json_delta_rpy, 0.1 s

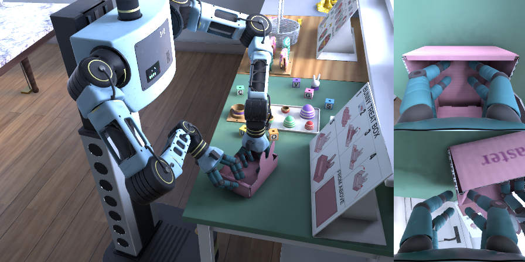R 365 -52 794, 78 -4 -62, 24 94 25, 23, tips 19 -18 131, 19 21 132, -19 18 131, -19 -18 131. L 390 83 757, 0 0 -100, 97 -25 0, 32, tips 18 24 131, 19 -24 131, -19 -24 131, -19 24 131. Base. Camera 647 -873 1648, -35 72 -60, 92 39 -7

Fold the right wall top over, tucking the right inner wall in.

{"right": {"grip": 0.07, "index": {"index_x": 0.0, "index_y": -1.3, "index_z": 0.1}}, "left": {"grip": 0.30}}
